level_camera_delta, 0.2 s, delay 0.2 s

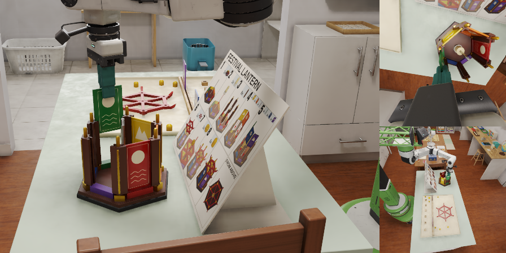R -178 349 1010, 2 100 0, 52 -1 -85, 3. Base. Camera 557, 1 39 92, 100 -2 0

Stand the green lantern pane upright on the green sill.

R500558500500500500497 B500500500
